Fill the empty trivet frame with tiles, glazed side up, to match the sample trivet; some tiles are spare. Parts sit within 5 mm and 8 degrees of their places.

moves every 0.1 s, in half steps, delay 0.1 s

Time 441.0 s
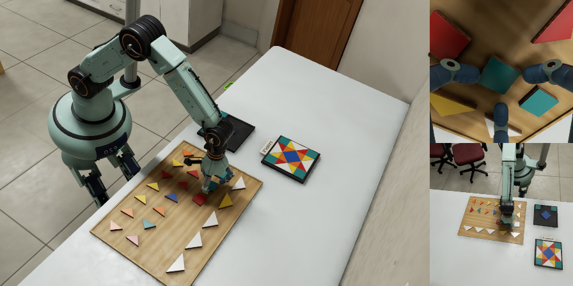C546 R520749449500600500541500591051t500466634i529516634m471516634e462631481

hold
R500512500t500501500i499500500m500501500
R500522500t500503500i496498499m503499499
R500522500t500501499i499500499m501500498
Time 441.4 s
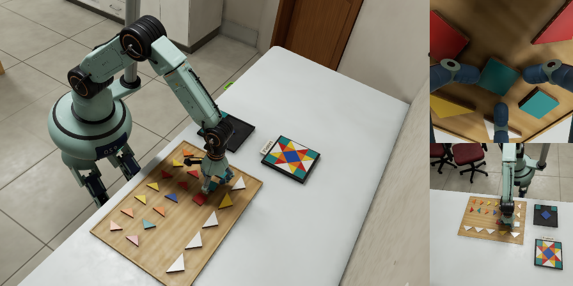C546 R520750449500600500541500591050t500467634i529516634m471516634e463631481

R500516500
R500510500t500499500
hold
Rt500500501
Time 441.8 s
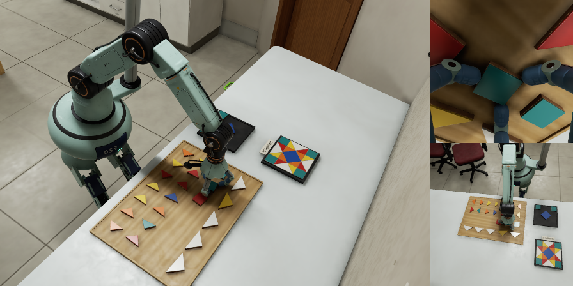C546 R520753449500600500541500591048t500468633i528516633m472516633e464633480

hold
Rt500505499i496497500m504497500
hold
Ri496498500m504498500
Rt500499500i497499499m502499499
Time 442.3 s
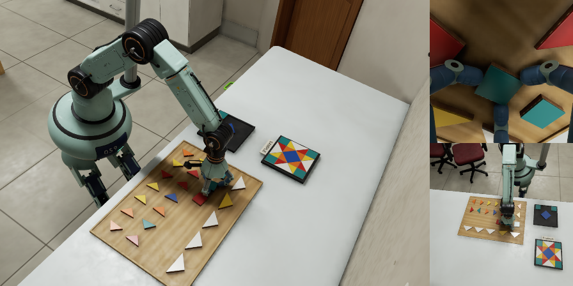C546 R520753449500600500541500591044t500471633i526515633m474514633e464633480

Rt500501499i494497497m506497497
Rt500505498i490495495m509495495
hold
Ri491496495
hold
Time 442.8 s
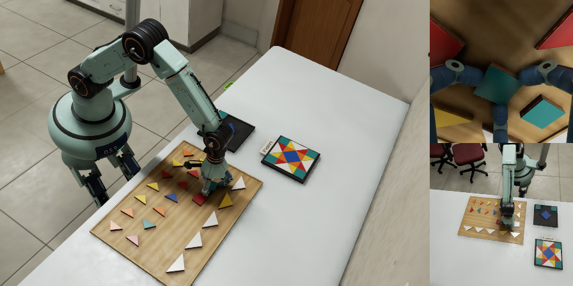C546 R520753449500600500541500591042t500471633i525514632m474513632e464633480

Rm510496495
hold
R500498500
R500488500
R501476503500502500500
R505470515
R512470530500502500500
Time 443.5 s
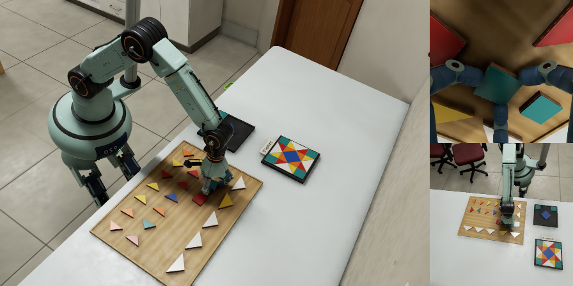C546 R520751450500600500542500591042t500471633i525514632m474514632e463632481

R519478552500504500500
R526484572500506500500
R536490593500506500500
R539496605500506500500
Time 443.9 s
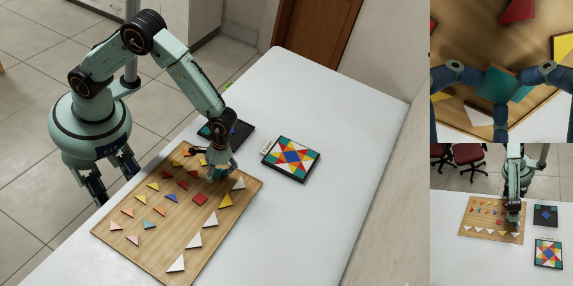C546 R524746460500600500544500590042t500471633i525514632m474514632e463629487

R541500612500506500500
R542502610502506501500
R537502600502506501500
R531504587
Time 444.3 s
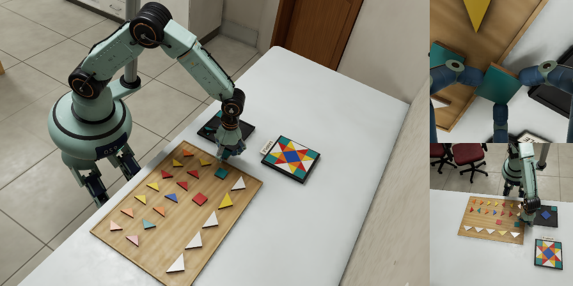C546 R533745484500600499548501587042t500471633i525514632m474514632e467629496

R524508567501504498500
R520512550501506498500
R512514530
R506512517
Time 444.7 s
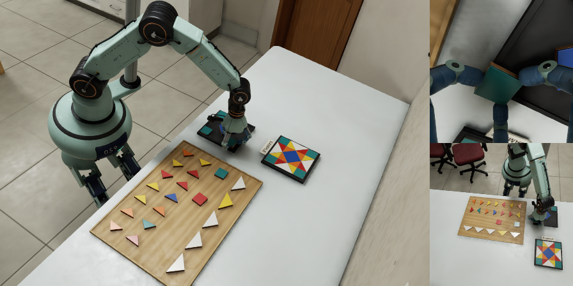C546 R539747499500600499552501585042t500471633i525514632m474514632e472631502

hold
hold
Rm510497495
hold
